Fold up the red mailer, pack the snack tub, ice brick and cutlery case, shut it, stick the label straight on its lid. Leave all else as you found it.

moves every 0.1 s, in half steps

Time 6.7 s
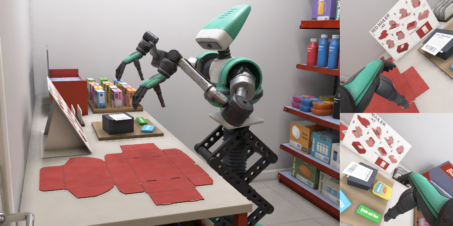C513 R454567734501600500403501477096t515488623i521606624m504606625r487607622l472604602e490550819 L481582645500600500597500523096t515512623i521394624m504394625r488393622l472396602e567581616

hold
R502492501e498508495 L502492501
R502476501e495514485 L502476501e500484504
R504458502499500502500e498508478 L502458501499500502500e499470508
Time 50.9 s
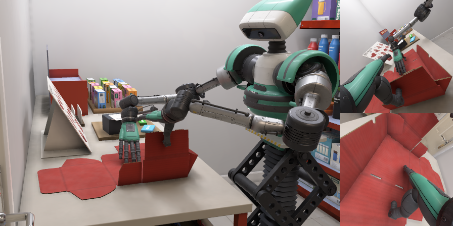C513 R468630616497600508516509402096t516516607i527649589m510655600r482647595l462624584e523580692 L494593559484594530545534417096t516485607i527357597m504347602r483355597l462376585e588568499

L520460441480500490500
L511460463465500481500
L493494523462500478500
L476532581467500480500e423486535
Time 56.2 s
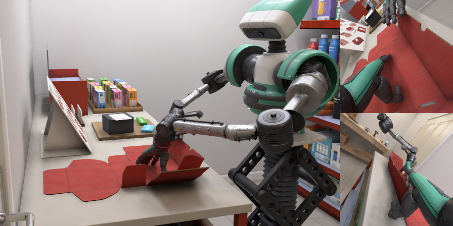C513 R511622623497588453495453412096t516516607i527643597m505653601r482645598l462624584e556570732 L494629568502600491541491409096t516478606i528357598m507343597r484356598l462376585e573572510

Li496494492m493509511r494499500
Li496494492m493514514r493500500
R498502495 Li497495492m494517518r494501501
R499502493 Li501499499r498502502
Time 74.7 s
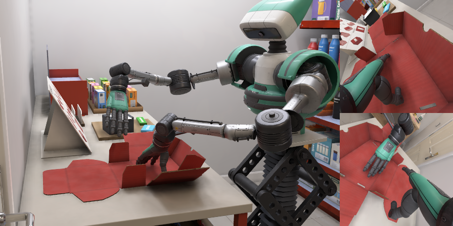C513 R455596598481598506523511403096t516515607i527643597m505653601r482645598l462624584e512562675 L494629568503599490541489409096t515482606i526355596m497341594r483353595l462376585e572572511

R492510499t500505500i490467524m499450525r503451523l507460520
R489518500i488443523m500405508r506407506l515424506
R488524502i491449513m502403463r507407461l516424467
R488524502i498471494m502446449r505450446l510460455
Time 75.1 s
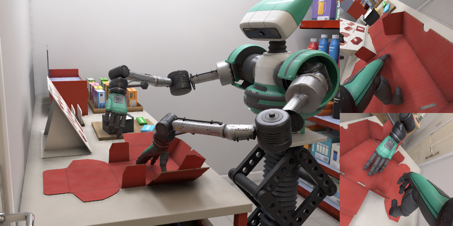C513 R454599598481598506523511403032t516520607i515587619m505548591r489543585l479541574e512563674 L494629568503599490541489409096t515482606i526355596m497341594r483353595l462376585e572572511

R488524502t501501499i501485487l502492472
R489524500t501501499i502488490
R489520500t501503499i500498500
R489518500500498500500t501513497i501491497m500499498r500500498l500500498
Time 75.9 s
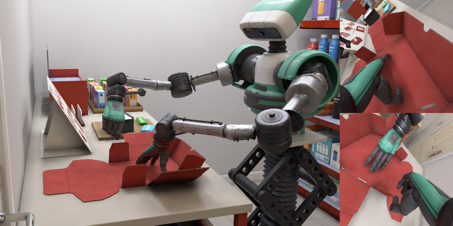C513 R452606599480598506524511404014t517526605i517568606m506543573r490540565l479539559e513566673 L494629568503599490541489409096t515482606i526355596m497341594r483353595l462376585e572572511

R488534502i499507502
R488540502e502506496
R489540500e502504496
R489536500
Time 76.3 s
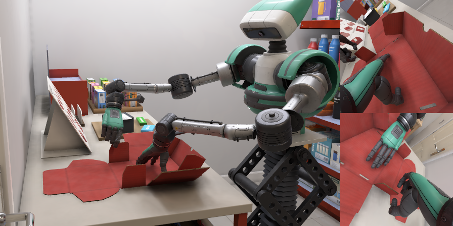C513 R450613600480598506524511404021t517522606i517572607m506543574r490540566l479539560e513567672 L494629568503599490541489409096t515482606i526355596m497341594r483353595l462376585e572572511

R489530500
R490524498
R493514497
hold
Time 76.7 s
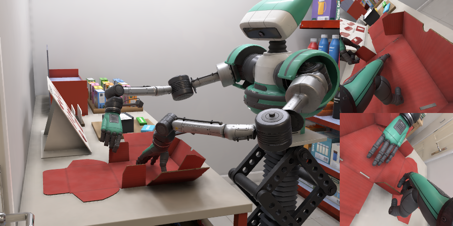C513 R449617600480598506524511404021t517522606i517572607m506543574r490540566l479539560e514568671 L494629568503599490541489409096t515482606i526355596m497341594r483353595l462376585e572572511

R496504500
hold
hold
hold
Rt500505500i500495500
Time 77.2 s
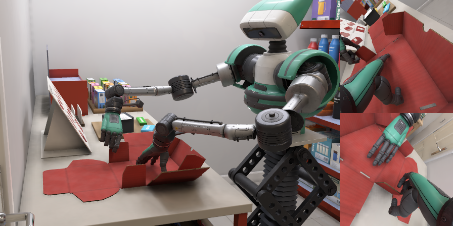C513 R450617600480598506524511404021t517522606i517572607m506543574r490540566l479539560e514568671 L494629568503599490541489409096t515482606i526355596m497341594r483353595l462376585e572572511

hold
Ri500495500
Ri500495500
Rt500501500
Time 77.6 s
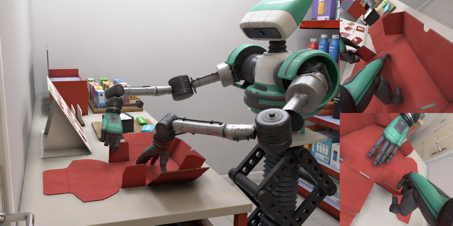C513 R450617600480598506524511404012t517527606i517565608m506543574r490540566l479539560e514568671 L494629568503599490541489409096t515482606i526355596m497341594r483353595l462376585e572572511

Rt500502500i500495500
Rt501503500i501495500
Rt501504500i501495500
Rt500504500i500495500
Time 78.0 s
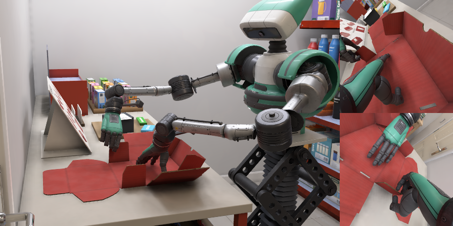C513 R449617600480598506524511404006t518531606i518560608m506543574r490540566l479539560e514568671 L494629568503599490541489409096t515482606i526355596m497341594r483353595l462376585e572572511

Rt500503500i500495500
Rt500503500i501495500
Rt500503500i501495500
Rt500504500i501495500
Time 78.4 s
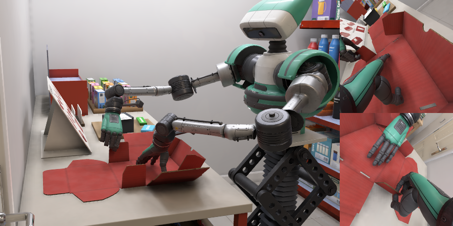C513 R449617600480598506524511404000t518535607i519554608m506543574r490540566l479539560e514568671 L494629568503599490541489409096t515482606i526355596m497341594r483353595l462376585e572572511

hold
Rt500499499i500499499
Rt501505496i501494496m500500499r500500499l500500499
Rt501512493i502488492m500500497r500500497l501500497
Rt502517490i503485489
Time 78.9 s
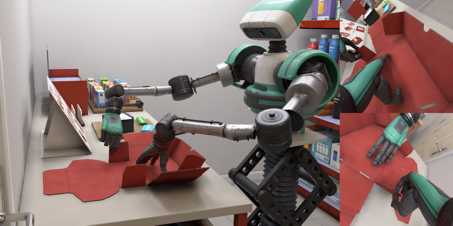C513 R450617600480598506524511404000t518536606i520552608m506543572r490540564l479539558e514568671 L494629568503599490541489409096t515482606i526355596m497341594r483353595l462376585e572572511

Rt502516491m500500497r500500497l501500497
Rt502516491i503484489m500500497r500500497
Rm500500497r500500497l500500498
Rm500500497r500500497l500500498
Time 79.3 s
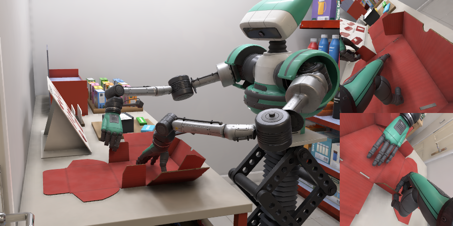C513 R450617599480598506524511404000t518536606i519552608m506543568r490540561l479539555e514568671 L494629568503599490541489409096t515482606i526355596m497341594r483353595l462376585e572572511

Rm500500497r500500497l500501498
hold
Rm500500497r500501498l500501498
hold
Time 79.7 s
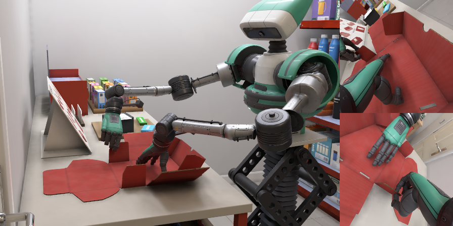C513 R450617599480598506524511404000t518536606i519552608m506544565r490540558l479541552e514568671 L494629568503599490541489409096t515482606i526355596m497341594r483353595l462376585e572572511

R497500501
R505494504499500502500m500501498r499501499l500501499
R514486508500500506500
R524482510499500508500
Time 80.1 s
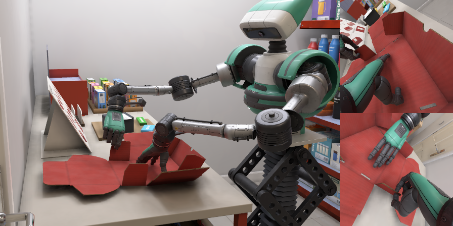C513 R452615600477597505524510404000t518537606i519552608m506544563r490541557l478542551e514569675 L494629568503599490541489409096t515482606i526355596m497341594r483353595l462376585e572572511

R532482511498500510500m500501500r500501499
R538484513498500510500
R539488511498498510500
R539494511499498508500
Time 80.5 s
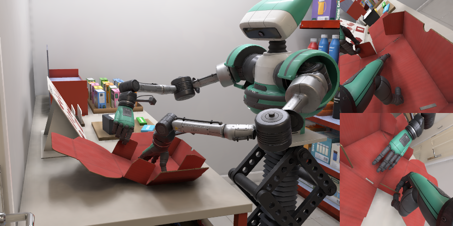C513 R458612602470595502524510403000t518537607i519552608m506545563r490542556l478542551e517571686 L494629568503599490540489409096t515482606i527356596m497341594r483353595l462376585e572572511

R536500513499500508500
R536504513499500508500
R536508513500500506500
R536512513500500506500
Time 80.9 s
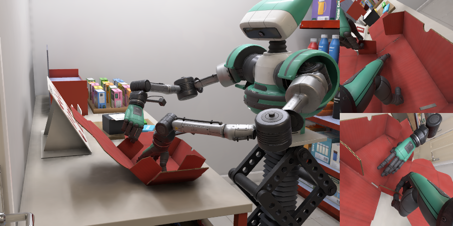C513 R466611604463593500524510403000t518537607i519552608m506545563r490542556l478542551e520573694 L494629568503599490540489409096t515482606i527356596m497341594r483353595l462376585e572572511

R529514510500500506500
hold
R501510503503500499500
hold
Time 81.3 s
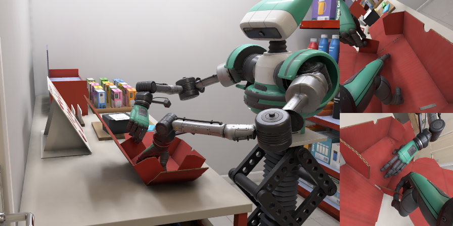C513 R469611605460592500524510403000t518537606i519552607m506545563r490542556l478542551e522573698 L494629568503599490540489409096t515482606i527355596m497341594r483353595l462376585e572572511

hold
L502510494
L501484498
L504444506500498496500i501502502m509508510r499502503
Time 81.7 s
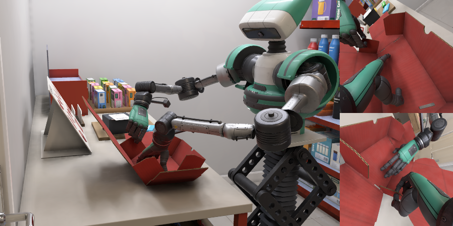C513 R469611604461592500524510403000t518537606i520551607m506545563r490542556l478542551e522573698 L494627568505599489541488409096t515484607i527357597m496343597r483354596l462376585e572571511

R503510503 L513408512506498500500m517513515r499502503e504466480
R512516507501500503500 L533396494517504507500m509504506r500501501e536466459
R520520508500500504500 L553404466526510511500i500499499m500498499
R525526508500500504500 L567428437534514512500m495496495
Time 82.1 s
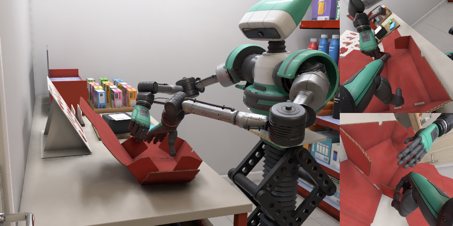C513 R471611605458591499523510403000t517537606i520551607m506545563r490542556l478542551e523573700 L502606566498600503537503407096t516484607i527357597m507348604r482355598l462376585e579566503

R525532508500500504500 L572454424537516511500
R523536507500500504500 L562470428533516509500m498497496
R520536510500500504500i503486491r500501500e514502523 L547478444526512506500m499495494
R518538509500500506500 L526488468516506504500
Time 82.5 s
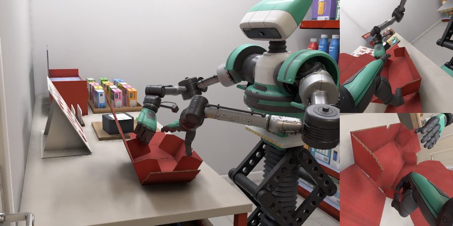C513 R476614606454589498523510403000t517536605i519551606m506545563r490543556l478542551e526574704 L514600553492597524527525407096t516484607i527357597m504346602r482355598l462376585e598565495

R515538511500500504500 L507498488506502500500m500498497
R508534507 Lm500501500
Lm500502502
hold
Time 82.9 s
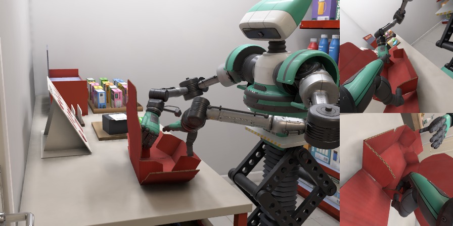C513 R477618607453588498523510403000t518537605i519551607m506545563r490543556l478542551e528575706 L514600552493597525527526407096t516484607i527357597m504346601r482355598l462376585e600564494

R497510501500500500500
hold
hold
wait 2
Lt504498501
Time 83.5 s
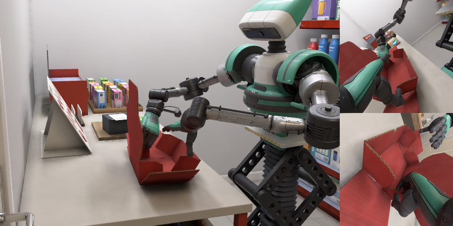C513 R477618607452588497523510403000t518537605i519551607m506545563r490543556l478542551e528575706 L514600552493597525527526407096t516484607i527357597m504347602r482355598l462376585e600564494

Lt527485504
Lt547465497
Lt547446483l499500500
Lt524438469l499501500
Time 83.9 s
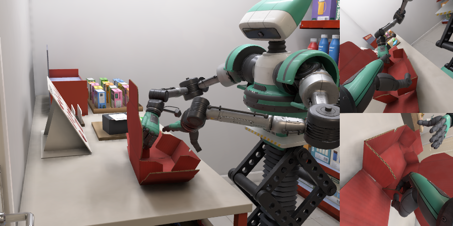C513 R477618607452588497523510403000t518537605i519551607m506545563r490543556l478542551e528575706 L514600552493597525527526407085t563452606i527357597m504347602r482355598l461376585e600564494

Lt497446467
Lt485467480l499500500
Lt488486492
Lt491494497
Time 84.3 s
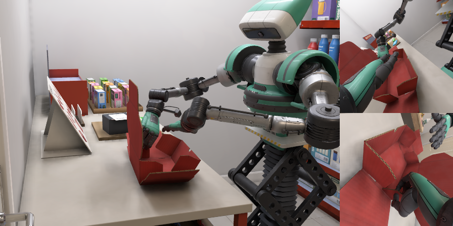C513 R477618607452588497523510403000t518537605i519551607m506545563r490543556l478542551e528575706 L514600552493597525527526407032t561398574i527357597m504347602r482355598l460377585e600564494

R499510502 L497512501509504504500t495497500
L495534502523508514500t497499501
L492554503535510521500
R499510502 L491566505542512524500
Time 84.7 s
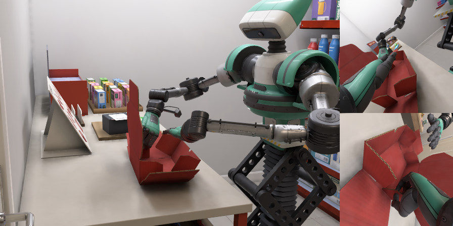C513 R477618607452588497523510403000t518537605i519551607m506545563r490543556l478542551e528575706 L513605553486591539519541411029t556396574i527357597m504347602r482355598l460377585e602569496

L492568503538510522500e499554523
Ri503485490 L494566504527506518500e493544523
L495554502513504510500
L497540503
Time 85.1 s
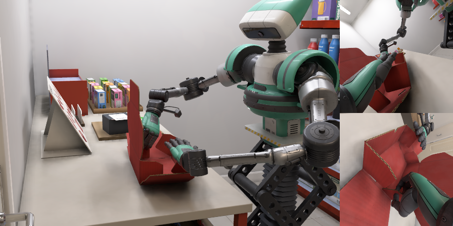C513 R477618607452588497523510403000t518537606i520551607m506545563r490543556l478542551e528575707 L512617555479579557509560420029t556396574i527357597m504347602r482355598l460377585e601579500

R499510502 L492526499502500496500
L484514498503500488500
L474510494502500484500t500501501
L468510493502500484500
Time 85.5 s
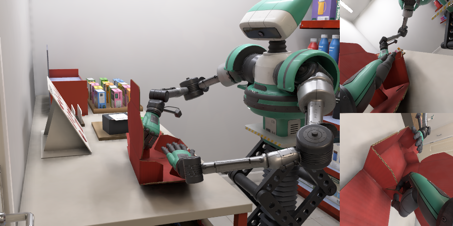C513 R477618607452588497523510403000t518537606i520551607m506545563r490543556l478542551e528575707 L509621554484579560512562422029t556395573i527357597m504347602r482355598l460377585e596581503

L468512493501500487500t500501502
L474514496
L482516497500500496500t500502503
L486516497499500491500t501502503
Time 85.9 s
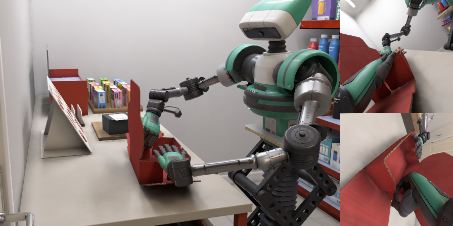C513 R477618607452588497523509403000t518537606i520551607m506545563r490543556l478542551e528575707 L505622553488579561516562423028t555395573i527357597m504347602r482355598l460377585e590582506

L490516498501500487500
L492518499501500487500
L496520500501500487500t502503503
L498522499502500486500t502503503
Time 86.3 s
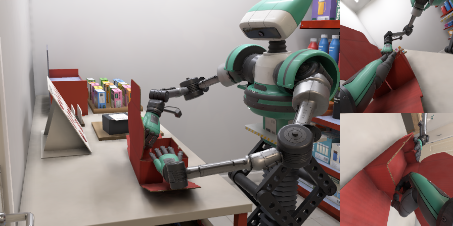C513 R478618607452588497523510403000t518537606i520551607m506545563r490543556l478542551e528575707 L503623553496578562521561424029t557396573i527357597m504347602r482355598l460377585e586582508

L500524500501500487500t500502503
L503528499500500489500t499502504
L503528499t500502504
Lt499502504
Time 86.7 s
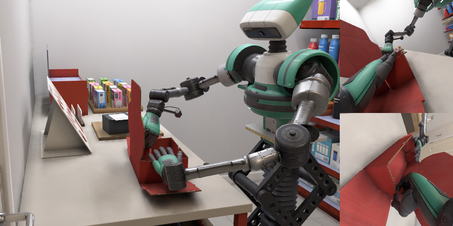C513 R478618607452588497523509403000t518537606i520551607m506545563r490543556l478542551e528575706 L503624553500578563524561425030t558397573i527357597m504347602r482355598l461375583e585582509

Lt498502504l499502502
Lt497501505l498503503
Ll498503503
R496506500t500508496i501492495 Lt497502505l498503503
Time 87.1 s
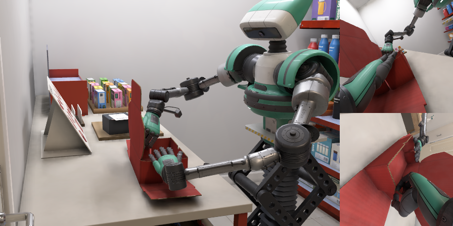C513 R478618607452588497523510403000t518537606i520551607m506545563r490543556l478542551e528575706 L504624553500578563524561425030t559397573i527357597m504347602r482355598l460377584e585582509

R494500500t500500499i500499500 L500528500500498494500t495501505
R494498498t500499500i500501500 Ll499503503
R495498496t500498500i499502500 Lt497502505l499503503
Rt500498500i500503500 Lt497502504l499503503
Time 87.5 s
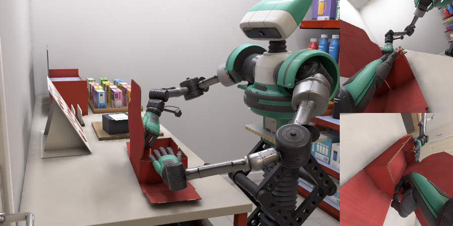C513 R477618607452588498523510403000t518535606i520552607m506545563r490543556l478542551e528575706 L503624553500577563525561425030t556396575i527357597m504347602r482355598l460378586e585583509

R494500498t500497500i499503500 Ll500503503
Rt499492500i498511500m500499504r500499502l501498502
R496502498t499488501i498516500m500498507r500498506l501497503 Lt497501504
Rt499489501i498515500m500498507r500499505l500498505
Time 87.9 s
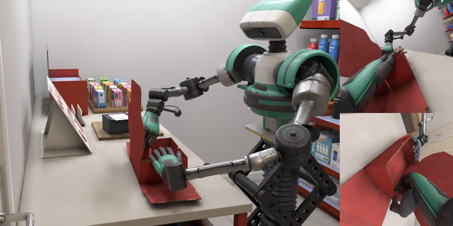C513 R477617607452588498523510403009t517529606i518560607m506544565r490542558l479540552e528574706 L503624553500577563525561425029t554396574i527357597m504347602r482355598l461379587e585582509

Rt499495500m500500506r500499503
Rm500500504r500500502l500499503 Lt499502504l499501502
Rt500501500m500500503r500500502l501500502
Rm500500502r500500502l501500502
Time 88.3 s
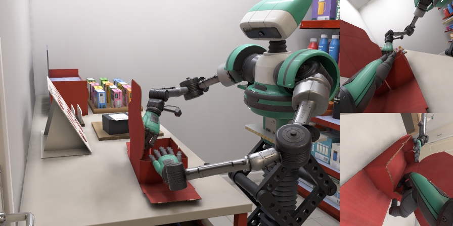C513 R477617607452588498523510403021t517522607i517572608m506543574r490541564l479539558e528574706 L503624553499578563525561425030t556396575i527357597m504347602r482355598l461378586e585582509

Rr500500502 Ll498501501
Rr500500502l500500502 Ll498500501
hold
Rr500499501
R496502498
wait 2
L498526499501500487500
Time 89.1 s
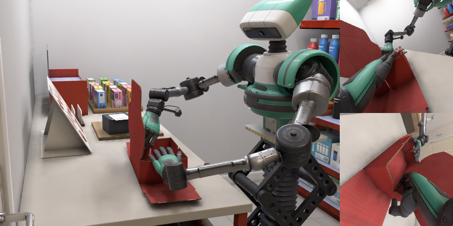C513 R478617608452588498523510403021t517522607i517572608m506543574r490540566l479539560e528574706 L503623553499578563524561425030t556396575i527357597m504347602r482355598l460376584e585582509

L496522498502500484500
L496522498502500486500t498501503
R494502498
L496524498t497500501l498503503
Lt498500500
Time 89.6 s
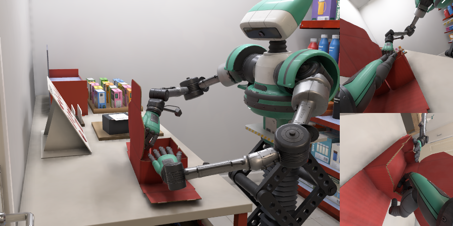C513 R478617607452588498523510403021t517522607i517572608m506543574r490540566l479539560e528574706 L503623553501577563525561425031t557398576i527357597m504347602r482355598l461376584e584582509

Lt497499500l498503503
Lt497499500
Ll497503503
L496522498501500487500
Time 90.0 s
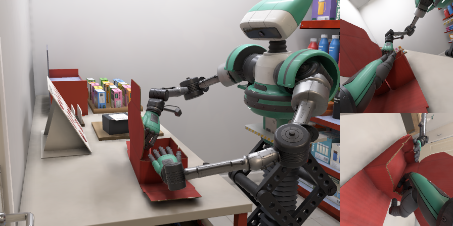C513 R478617608452588498523510403021t517522607i517572608m506543574r490540566l479539560e528574706 L503623553501577563525561425030t555396575i527357597m504347602r482355598l461377585e584582509

L494518498502500484500l497503503
L493514497503500482500
L494516498503500482500t497499501
Lt498499500
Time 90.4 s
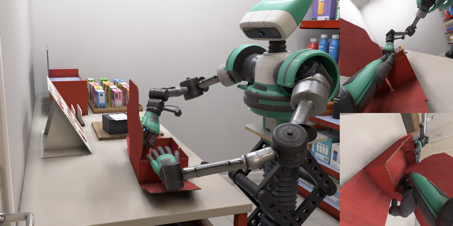C513 R477617607452588498523510403021t517522607i517572608m506543574r490540566l479539560e528574706 L502623553503577564527561425029t553396576i527357597m504347602r482355598l460377584e583582510

Lt501500500
Lt501500499l497503504
Lt501500499
Lt501500499
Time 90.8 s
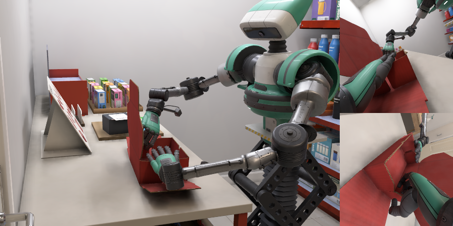C513 R477617607452588498523510403021t517522607i517572608m506543574r490540566l479539560e528574706 L502623553503577564527561425029t553396575i527357597m504347602r482355598l460376584e583582510

Lt502501500l497504504
Ll497505505
hold
hold
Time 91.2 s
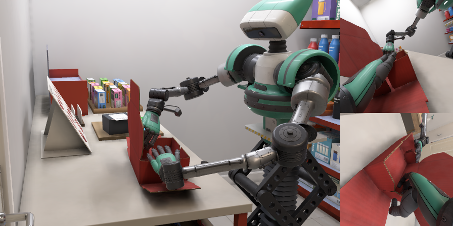C513 R478617608452588498523510403021t517522607i517572608m506543574r490540566l479539560e528574706 L502622553502577564526561425030t556396575i527357597m504347602r482355598l461378587e583582509

Lt500499500
Ll496502501
L496520498l496502501
L494516498t497499500l496502501
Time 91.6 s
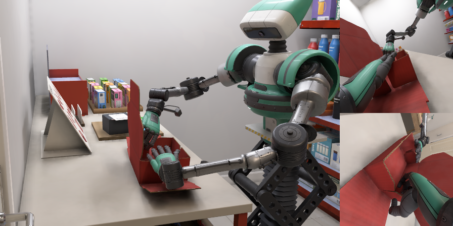C513 R478617608452588498523510403021t517522607i517572608m506543574r490540566l479539560e528574706 L502622553502577564526561425030t556396574i527357597m504347602r482355598l461379587e583582510

L494516498t499499500l496502500
Lt502501500l496502499
Lt501501500l496501498
Lt497499500l497500498
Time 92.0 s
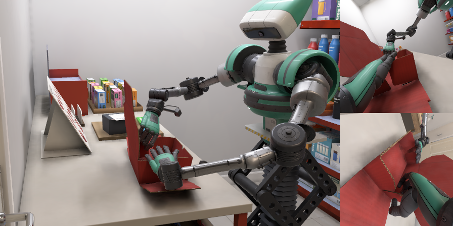C513 R477617607452588498523510403021t517522607i517572608m506543574r490540566l479539560e528574706 L502622552503577564527561425030t557397574i527357597m504347602r482355598l459378585e582582510

Lt495498500l498501499
L500514500500500489500t497499500l499501500
Lt501501500
Lt504502501l499501502
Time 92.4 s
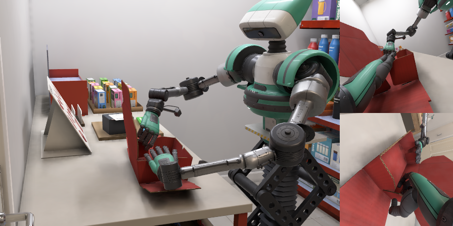C513 R477617607452588498523510403021t517522607i517572608m506543574r490540566l479539560e528574706 L501622552504577564528560425029t553395574i527357597m504347602r482355598l458377582e582582510

Lt502501501l500502503
hold
R496496500501504498500t500505500i500496500 Lt502501501l500502504
R490486504502512494500i500495500 Ll499502504
R487480505503516493500i501495500 Ll499503504
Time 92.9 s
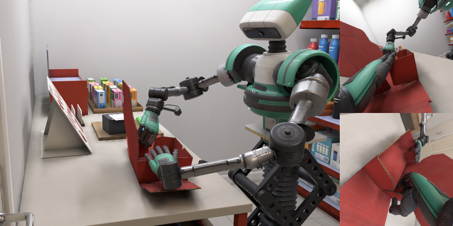C513 R477616608454589500520510402016t517525607i517569608m506543574r490540566l479539560e527574706 L501622552504577564528560425030t556396575i527357597m504347602r482355598l460376582e582582510

R490486504502512494500i501495500 Lt502501500l499503504
Rt501501500i501495500 Ll499503504
Rt500502500i500495500 Lt501500500l499503504
Rt500503500i500495500 Lt499500500
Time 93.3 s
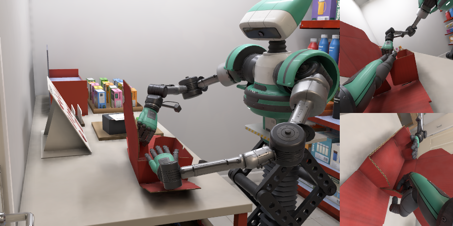C513 R476614609456590503515511402010t517528607i518563608m506543574r490540566l479539560e526573705 L501622552504577564528560425030t558397574i527357597m504347602r482355598l460376584e582582510

Rt500504500i500495500 Ll499504505
Rt501504500i501495500 L500516500
Rt501504500i501495500 Lt495498500
Rt500504500i500495500 Lt497499500
